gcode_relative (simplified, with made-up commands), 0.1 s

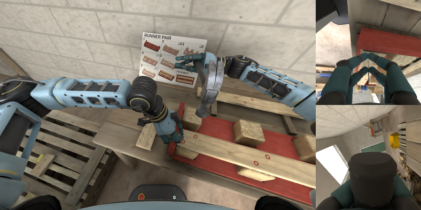R 573 -96 266, 21 98 0, -31 7 -95, 0, tips 19 20 129, 19 29 141, -19 12 140, -19 -11 140. L 309 -68 126, -7 -47 -88, 99 -13 -1, 0, tips 18 6 131, 19 -8 131, -19 -7 131, -19 9 131. Base. Head 0 50. Camera 131 -1 515, 63 0 -77, 0 -100 0

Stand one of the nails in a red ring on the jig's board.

T1 M100 (middle) 0.0 1.1 0.1
T2 G91 G1 X-0.4 Y-0.3 Z-0.6
